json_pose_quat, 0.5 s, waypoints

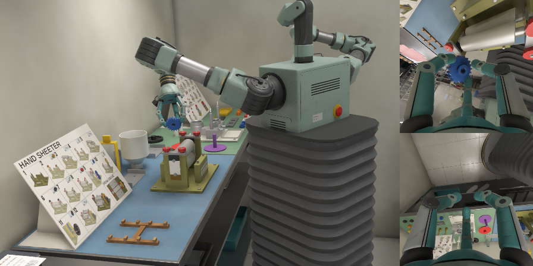R 344 -359 269, 0 0 -100, -1 100 0, 30, tips 0 -19 147, 21 13 147, -21 12 147. L 394 299 234, -52 25 -82, 50 -69 -52, 42, tips 0 19 146, 31 -13 149, -31 -13 149. Base. Camera -999 1212 669, 77 -57 -28, -61 -79 -7
{"right": {"position": [0.344, -0.359, 0.269], "rotation": [0.002, 0.004, -1.000, 0.001], "gripper": 0.030, "thumb": [0.000, -0.019, 0.147], "index": [0.021, 0.013, 0.147], "middle": [-0.021, 0.012, 0.147]}, "left": {"position": [0.394, 0.299, 0.234], "rotation": [0.214, -0.895, -0.329, 0.210], "gripper": 0.042, "thumb": [0.000, 0.019, 0.146], "index": [0.031, -0.013, 0.149], "middle": [-0.031, -0.013, 0.149]}, "base": [0.000, 0.000, 0.000]}

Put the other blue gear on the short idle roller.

{"right": {"position": [0.342, -0.359, 0.270], "rotation": [0.001, 0.005, -1.000, 0.002], "thumb": [0.000, -0.019, 0.146], "middle": [-0.022, 0.012, 0.146]}, "left": {"position": [0.392, 0.299, 0.235], "rotation": [0.214, -0.896, -0.329, 0.210], "gripper": 0.027, "index": [0.016, -0.012, 0.145], "middle": [-0.017, -0.011, 0.145]}, "base": [0.024, -0.042, -0.210]}
